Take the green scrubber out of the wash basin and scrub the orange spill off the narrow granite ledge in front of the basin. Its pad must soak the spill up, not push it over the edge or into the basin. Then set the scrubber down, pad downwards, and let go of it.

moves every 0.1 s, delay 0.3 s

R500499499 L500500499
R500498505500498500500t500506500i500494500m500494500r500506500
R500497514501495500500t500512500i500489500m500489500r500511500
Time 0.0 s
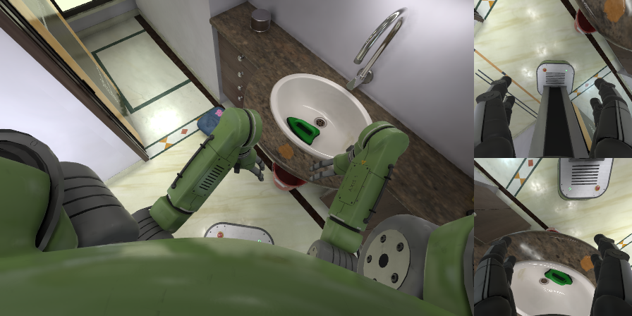C566 R581664308500600500401500514126t518426647i518574647m482574647r482426647e547620242 L499651310500600500599500486126t518574647i518426647m482426647r482574647e449610256

R500495527502490500500t500511500i500489500m500489500r500511500 L499499500
R501493539503486501500t500509499i500490499m500490499r500510499
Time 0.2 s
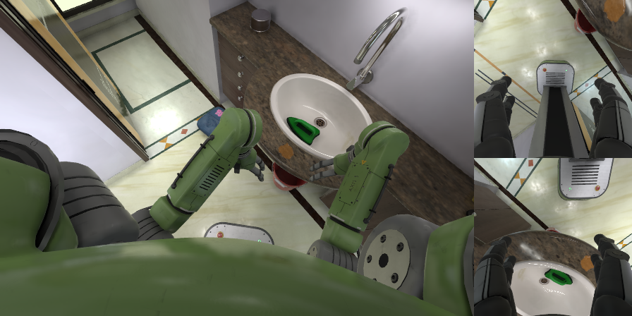C566 R581664309500600500401500514126t518426647i518573647m482573647r482427647e548620242 L499651310500600500599500486126t518574647i518426647m482426647r482574647e449611256

R502491546503483501500t500506500i500489500m500489500r500511500
R503491547503483500500t500505500i500489500m500489500r500511500
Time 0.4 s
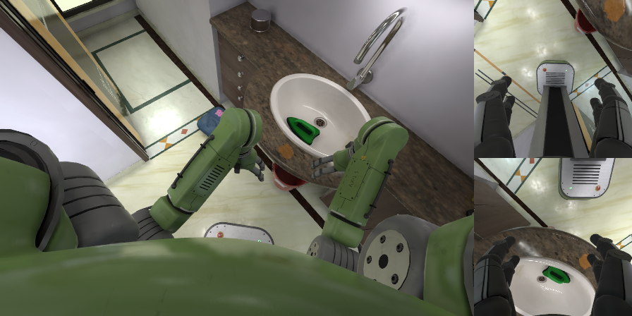C566 R581663313500600501400500509114t518435647i518565647m482565647r482435647e549620244 L499651310500600500599500486126t518574647i518426647m482426647r482574647e449611256

R502490547504483500500t500505500i500488500m500488500r500512500
R502490547504482501500t500507500i500489500m500489500r500511500
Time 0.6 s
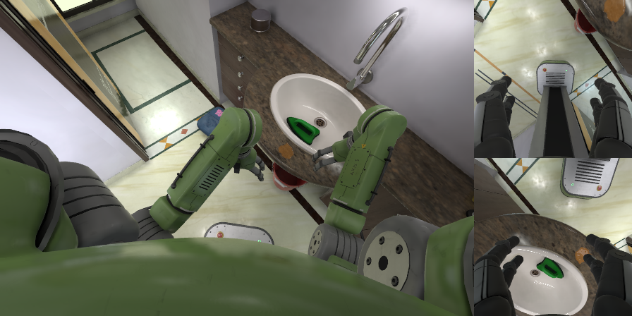C566 R581661322499600502400499497103t518440647i518559647m482559647r482441647e552620251 L499651310500600500599500486126t518574647i518426647m482426647r482574647e449610256

R502490547504482501500t500508500i500496500m500496500r500504500
R502490547504483500500t500508500i500496500m500496500r500504500
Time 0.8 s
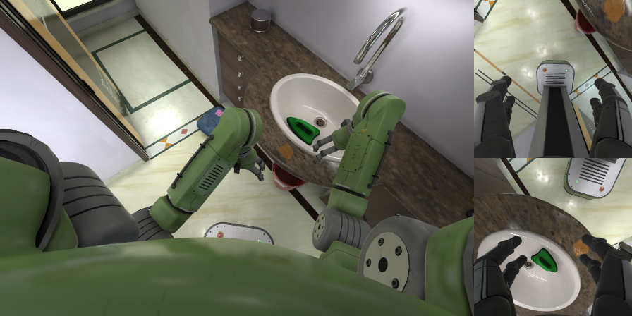C566 R582660332498600504401499485093t518443647i518552647m482552647r482448647e555618259 L499651310500600500599500486126t518574647i518426647m482426647r482574647e449610256

R502490547504483500500i500499500m500499500r500501500
R502490547504483501500t500508500i500481498m500481498r500519498
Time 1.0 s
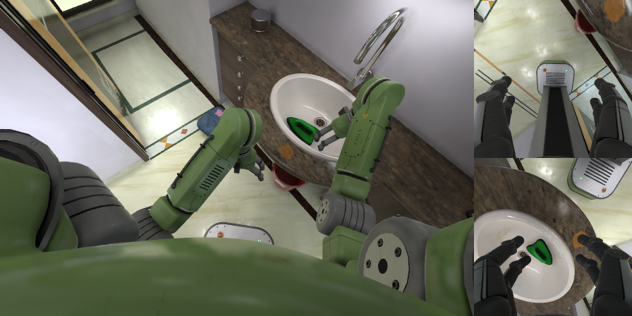C566 R582658343497600505404498471082t518448647i518546647m482546647r482454647e557616267 L499651310500600500599500486126t518574647i518426647m482426647r482574647e449610256

R502491547504482501500t500499500i500499500m500499500r500501500
R502491547505482500500t500501500i500499500m500499500r500501500
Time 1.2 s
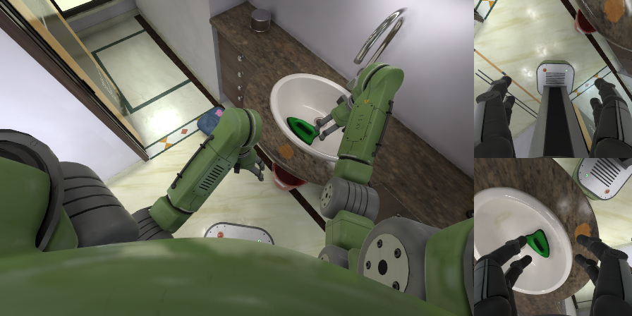C566 R583656353496600507409499459076t518453647i518545647m482545647r482455647e560614276 L499651310500600500599500486126t518574647i518426647m482426647r482574647e449610256

R502491543505484500500t500501500i500508501m500508501r500492501
R502491537504487500500t500502500i500504500m500504500r500496500
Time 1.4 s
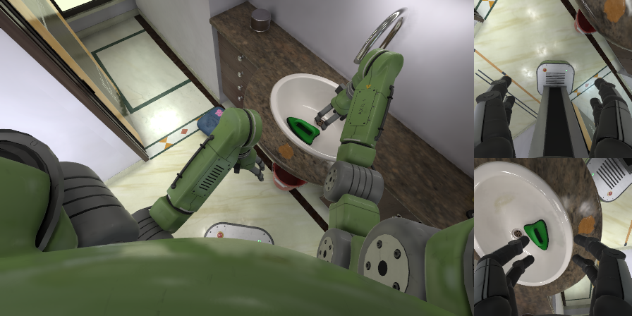C566 R583654363493599508415499448064t518457647i518537646m482537646r482463646e562610285 L499651310500600500599500486126t518574647i518426647m482426647r482574647e449610256

R501493529503490500500
R500495520502492500500
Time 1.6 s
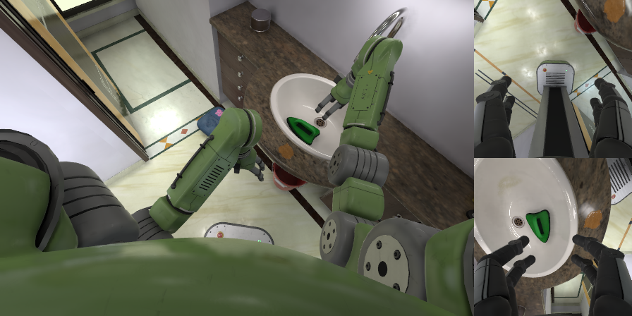C566 R584652374492599510422500437068t518455647i518540647m482540647r482460647e565606293 L499651310500600500599500486126t518574647i518426647m482426647r482574647e449610255

R500497510502495500500
R500498503
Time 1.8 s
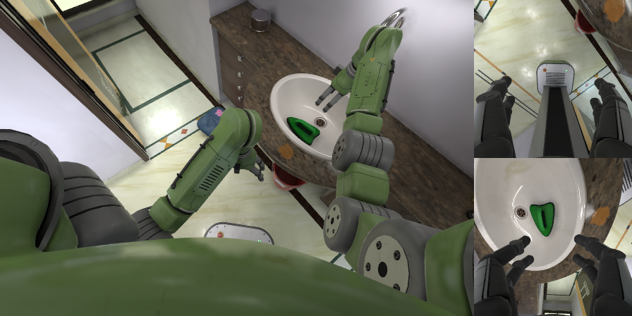C567 R584651381491599511428501430069t518457647i518542647m482542647r482458647e566601300 L499651310500600500599500486126t518574647i518426647m482426647r482574647e449610255

hold
hold
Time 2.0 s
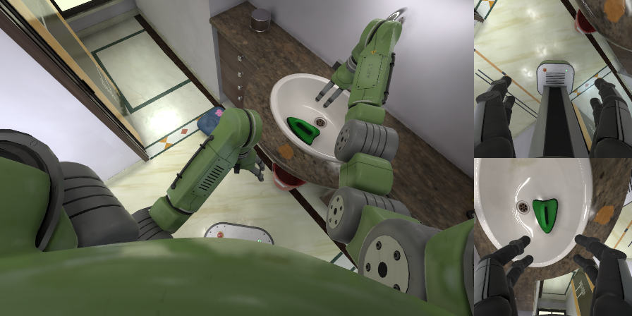C567 R584650385490599511432501426070t518457647i518543647m482543647r482457647e567598304 L499651310500600500599500486126t518574647i518426647m482426647r482574647e449610255

hold
hold
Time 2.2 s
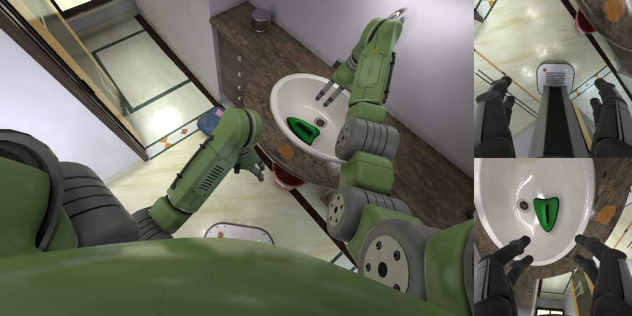C566 R584650386490599512433502426070t518457647i518543647m482543647r482457647e568597305 L499651310500600500599500486126t518574647i518426647m482426647r482574647e449610255

hold
R499499498
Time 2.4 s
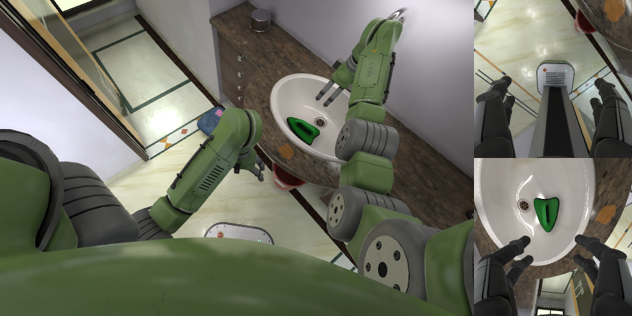C566 R584650386490599512433502426070t518457647i518543647m482543647r482457647e568597305 L499651310500600500599500486126t518574647i518426647m482426647r482574647e449610255

hold
hold
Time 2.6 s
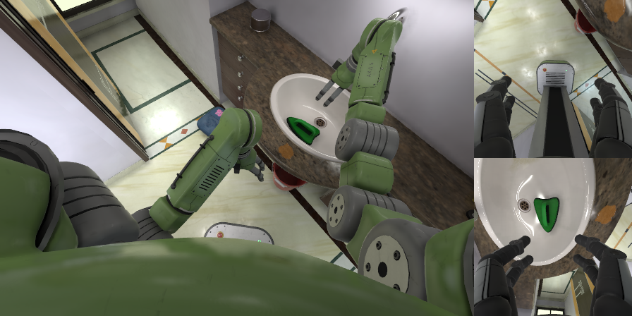C566 R584650386490599512433502426070t518457647i518543647m482543647r482457647e568597305 L499651310500600500599500486126t518574647i518426647m482426647r482574647e449610255

R499499499
R499501499 L499501499
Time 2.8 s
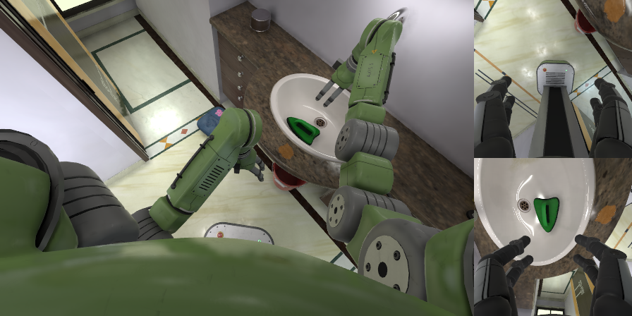C566 R584650385490599512433502426070t518457647i518543647m482543647r482457647e568597305 L499651310500600500599500486126t518574647i518426647m482426647r482574647e449610255

R499505499e500502501 L499505499e501506501
R499510499e500508501 L500510499e501511501
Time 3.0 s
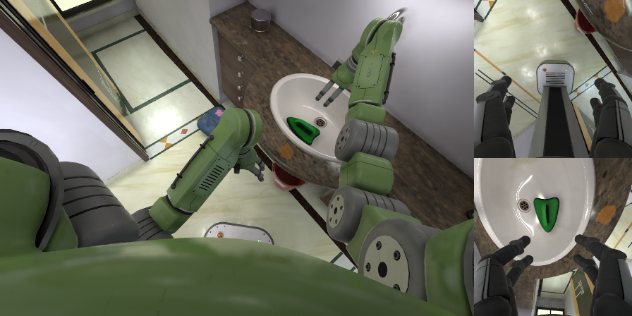C566 R584650385490599512433502426070t518457647i518543647m482543647r482457647e567597305 L499651310500600500599500486126t518574647i518426647m482426647r482574647e449610255

R499515499e500514501 L500516499e501516501
R499519499e500518501 L500520499e500519500
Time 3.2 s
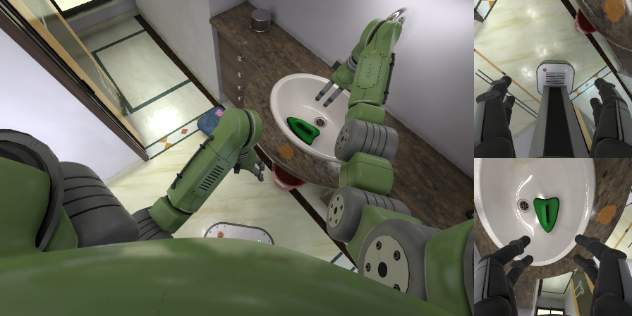C566 R584650386490599512433502426070t518457647i518543647m482543647r482457647e567597305 L499652310500600500599500486126t518574647i518426647m482426647r482574647e449610255

R500522499e500520501 L499523499e500521500
R500522499e500521501 L499522499e500522500
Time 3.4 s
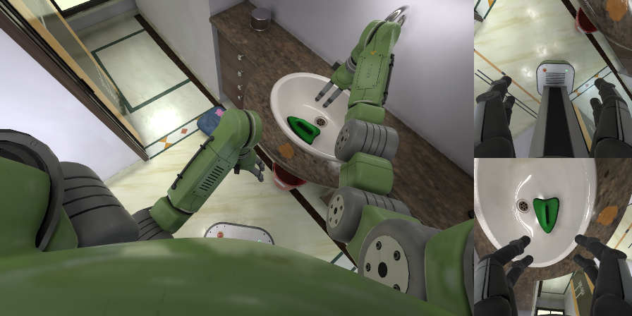C566 R584651386490599512433502426070t518457647i518543647m482543647r482457647e567597305 L499652310500600500599500486126t518574647i518426647m482426647r482574647e449610255

R499520499e500521501 L499521499e501522501
R499519499e500521501 L500520499e501521501
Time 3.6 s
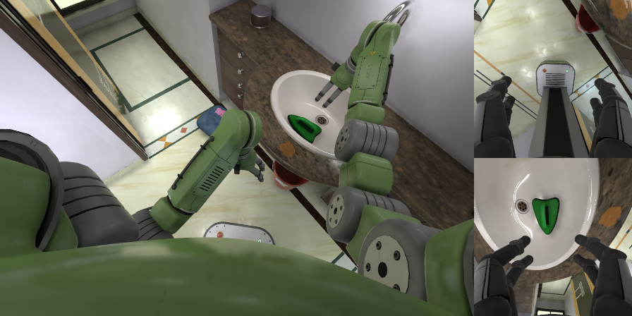C566 R584651386490599512433502426070t518457647i518543647m482543647r482457647e567597305 L499652310500600500599500486126t518574647i518426647m482426647r482574647e449611255

R499520498e500521501 L500520499e501521501
R500520499e500520501 L499521499e500521500
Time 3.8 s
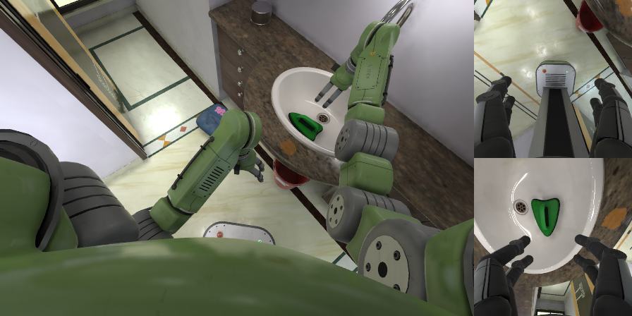C566 R584652386490599512433502426070t518457647i518543647m482543647r482457647e567596304 L499653310500600500599500486126t518574647i518426647m482426647r482574647e449610255

R500519499e500520501 L499520499e500521500
R499519499e500520501 L499520499e501521501
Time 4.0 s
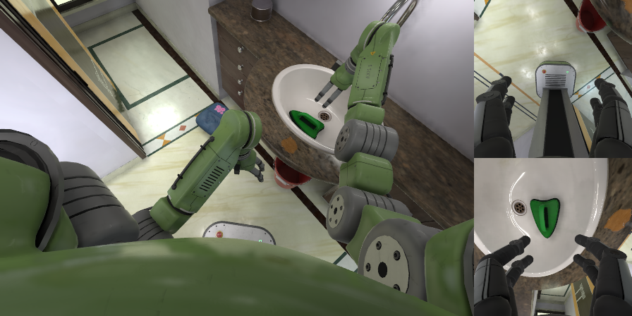C566 R584652386490599512433502426070t518457647i518543647m482543647r482457647e567596304 L499653310500600500599500486126t518574647i518426647m482426647r482574647e449610255

R499520499e500520501 L500520499e501521501
R499519499e500520501 L500520499e501520501
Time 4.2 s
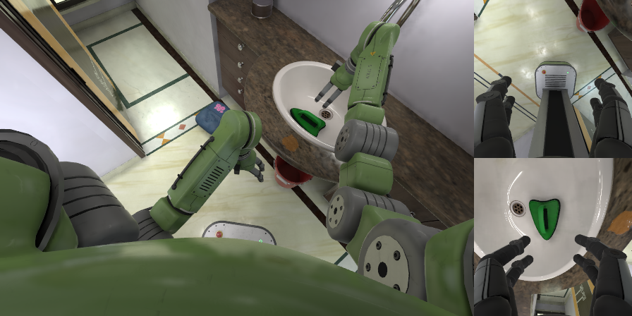C566 R584652386490599512433502426070t518457647i518543647m482543647r482457647e567596304 L499653310500600500599500486126t518574647i518426647m482426647r482574647e449610255

R500519499e500520501 L499520499e500520500
R500520499e500520501 L499521499e500521500
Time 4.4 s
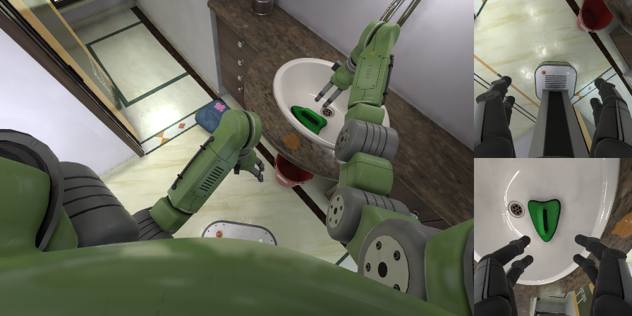C566 R584652386490599512433502426070t518457647i518543647m482543647r482457647e567596304 L499653310500600500599500486126t518574647i518426647m482426647r482574647e449610255

R499520499e500520501 L500520499e501521501
R499520499e500520501 L500520499e501521501
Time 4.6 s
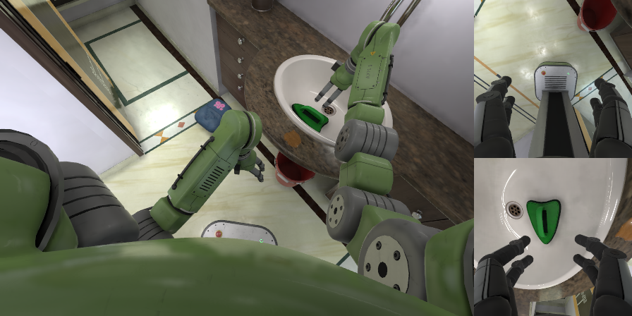C566 R584652386490599512433502426070t518457647i518543647m482543647r482457647e567598304 L499653310500600500599500486126t518574647i518426647m482426647r482574647e449612255

R499519499e500520501 L499519499e500520500
R500518499e500520501 L499519499e500520500
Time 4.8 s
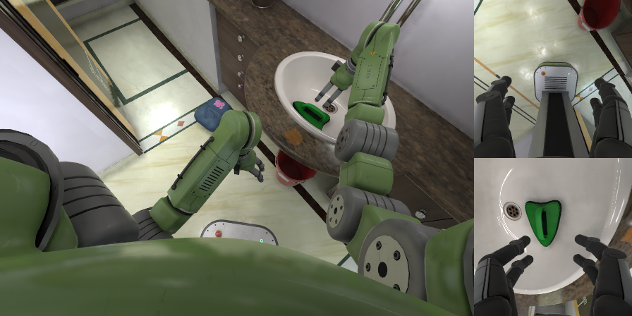C566 R584652386490599512433502426070t518457647i518543647m482543647r482457647e567596305 L499653310500600500599500486126t518574647i518426647m482426647r482574647e449610255

R500519499e500520501 L499520499e501520501
R499519499e500520501 L500520499e501520501
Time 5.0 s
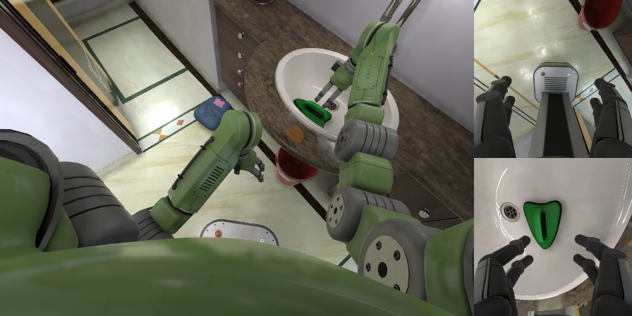C566 R584652386490599512433502426070t518457647i518543647m482543647r482457647e567596305 L499653310500600500599500486126t518574647i518426647m482426647r482574647e449611255

R499518499e500519501 L500519499e501520501
R499516499e500518501 L499516499e501518501
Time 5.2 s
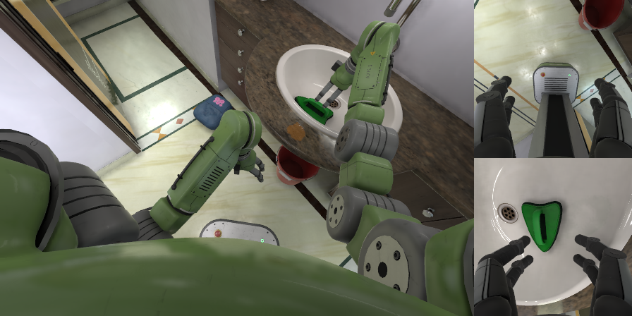C566 R584651386490599512433502426070t518457647i518543647m482543647r482457647e567597305 L499653310500600500599500486126t518574647i518426647m482426647r482574647e449610255

R500512499e501516502 L499512499e501515501
R500506499e500509501 L500506499e501509501
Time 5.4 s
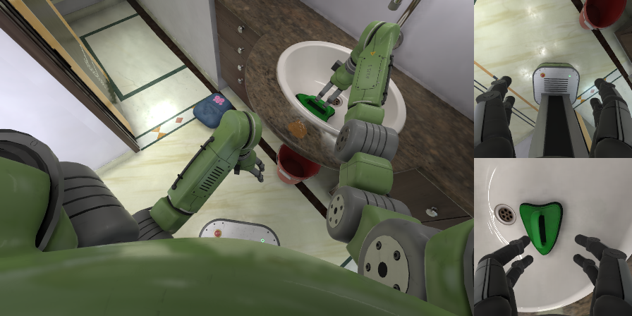C566 R584651386490599512433502426070t518457647i518543647m482543647r482457647e567597305 L499653310500600500599500486126t518574647i518426647m482426647r482574647e449610255

hold
hold
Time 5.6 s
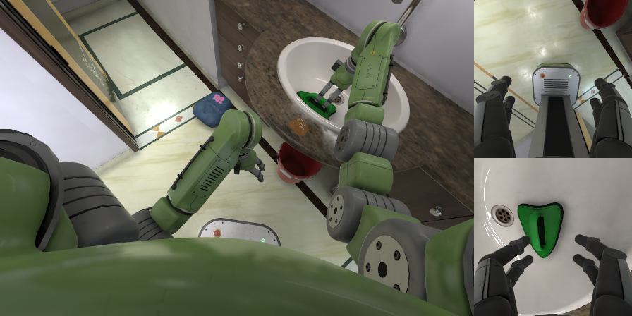C566 R584651386490599512433502426070t518457647i518543647m482543647r482457647e567597305 L499652310500600500599500486126t518574647i518426647m482426647r482574647e449611255

R499500498
hold
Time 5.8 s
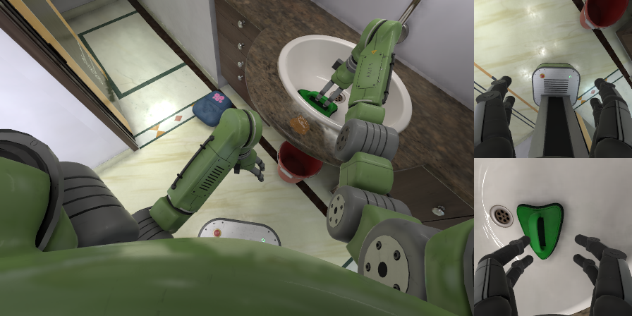C567 R584650386490599512433502426070t518457647i518543647m482543647r482457647e568597305 L499651310500600500599500486126t518574647i518426647m482426647r482574647e449611255

hold
R506503505t500505500i500495500m500495500r500505500
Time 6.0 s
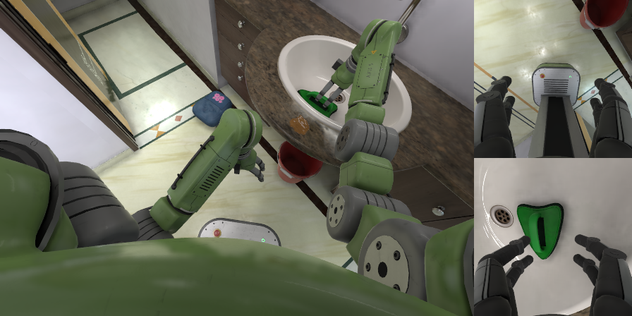C566 R584650386490599512433502426070t518457647i518543647m482543647r482457647e568597305 L499652310500600500599500486126t518574647i518426647m482426647r482574647e449611255

R513508512500501499500
R518517518t500505500i500495500m500495500r500505500
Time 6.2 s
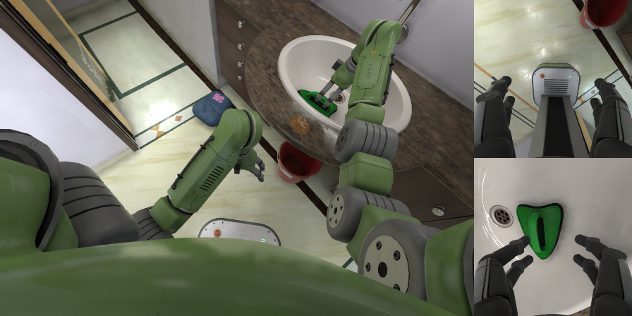C566 R584650386490599512433502426070t518457647i518543647m482543647r482457647e568598305 L499652310500600500599500486126t518574647i518426647m482426647r482574647e449611255

R518526520501501499500t500505500i500495500m500495500r500505500
R511530515t500505500i500495500m500495500r500505500
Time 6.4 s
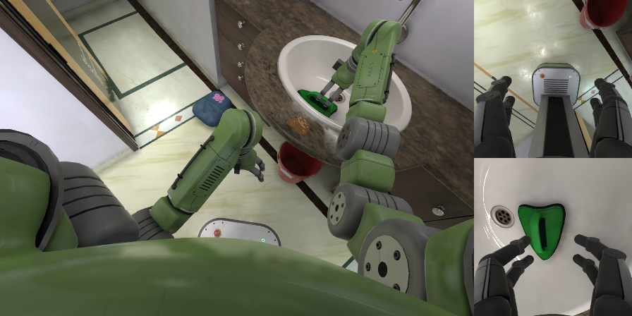C566 R585651386490599512433502426068t518458647i518542647m482542647r482458647e568597306 L499652310500600500599500486126t518574647i518426647m482426647r482574647e449611256

R503529508t500505500i500495500m500495500r500505500 L499500499
R499523503501500499500t500505500i500495500m500495500r500505500
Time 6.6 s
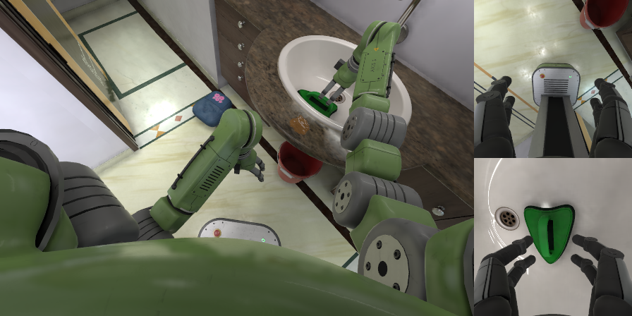C566 R590656392491599512432502426060t518462647i518538647m482538647r482462647e570594310 L499652310500600500599500486126t518574647i518426647m482426647r482574647e449611256

R498515501t500505500i500495500m500495500r500505500
R498507500t500505500i500495500m500495500r500505500
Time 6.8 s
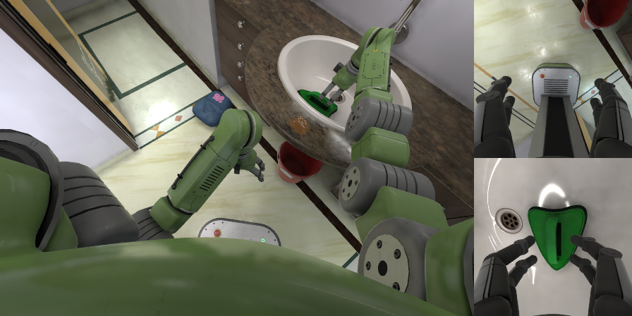C567 R592663394491599512432502427054t518465647i518535647m482535647r482465647e572591313 L499652309500600500599500486126t518574647i518426647m482426647r482574647e449611255

R499502499t500506500i500495500m500495500r500505500
Rt500506500i500495500m500495500r500505500
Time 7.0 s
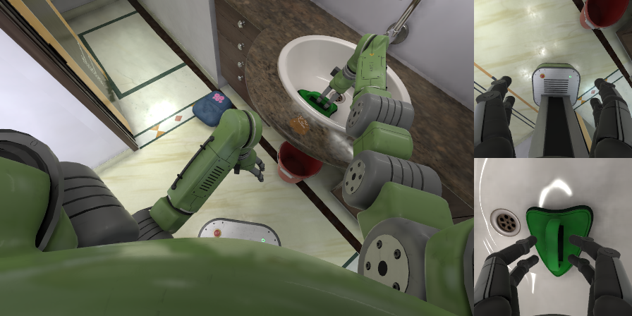C567 R592667395491599512432503427048t518468647i518532647m482532647r482468647e573590315 L499652309500600500599500486126t518574647i518426647m482426647r482574647e449611255

Rt500506500i500495500m500495500r500505500
Rt500506500i500495500m500495500r500505500
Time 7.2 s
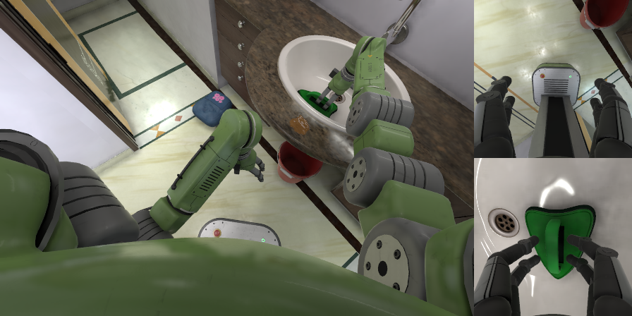C566 R591669395491599512432503427042t518471647i518530647m482530647r482470647e573589316 L499652309500600500599500486126t518574647i518426647m482426647r482574647e449611255

Rt500506500i500495500m500495500r500505500
Rt500506500i500495500m500495500r500505500
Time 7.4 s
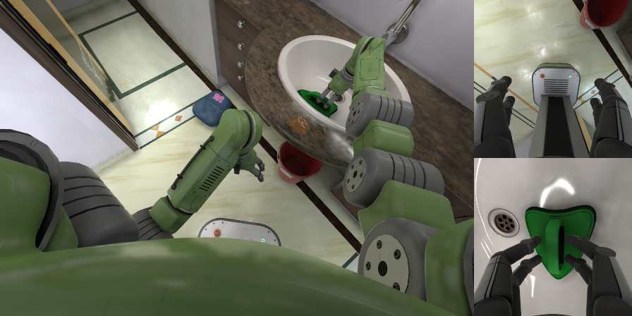C566 R591669395491599512432503427035t518476647i518527647m482527647r482473647e573590316 L499652309500600500599500486126t518574647i518426647m482426647r482574647e449611255

Rt500506500i500495500m500495500r500505500
Rt500500499i500495500m500495500r500505500
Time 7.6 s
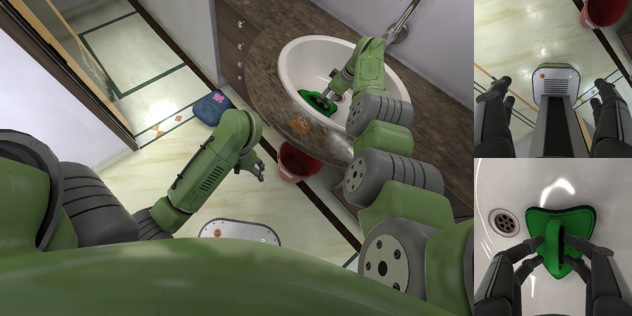C566 R591669395491599513432503427028t518479647i518524647m482524647r482476647e573590316 L499652309500600500599500486126t518574647i518426647m482426647r482574647e449611255

Ri500495500m500495500r500505500
Ri500499500m500494500r500505500
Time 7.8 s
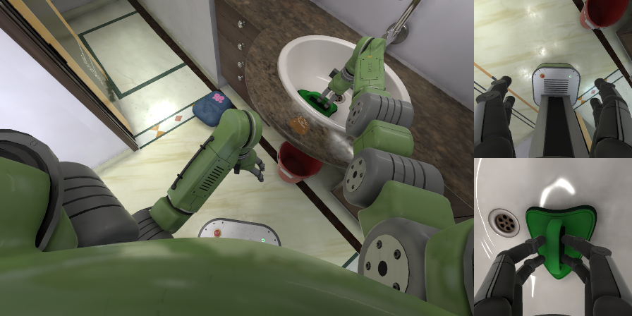C566 R592669395492599513432504427023t518482647i518521647m482521647r482479647e573590316 L499652309500600500599500486126t518574647i518426647m482426647r482574647e449611255

Rt500506499i500495498m500495498r500506498
Rt500514495i500484493m500484493r500517492
